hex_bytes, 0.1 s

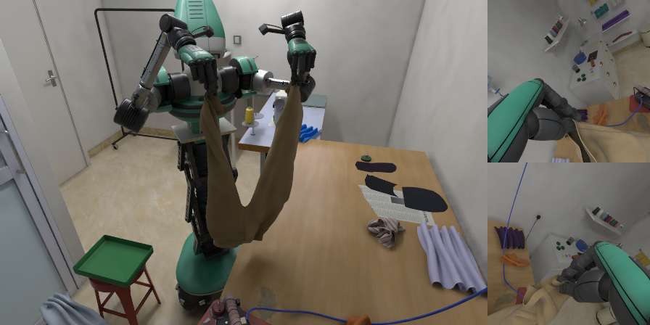R -94 254 825, 18 96 -23, 58 -29 -76, 0, tips 14 40 126, 23 51 126, 7 52 127, -10 43 56, -22 42 51. L 162 260 940, 3 96 -29, -10 29 95, 0, tips 15 -42 125, 26 -48 125, 6 -49 126, -11 -43 56, -22 -41 51. Base. Camera 1731, -1 51 86, 100 1 0

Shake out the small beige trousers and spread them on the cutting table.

81C8138127D880C7DCFFF8008008008008008008008008008008008008008008007E27A5827858809809FFF800800800800800800800800800800800800800800800800800800
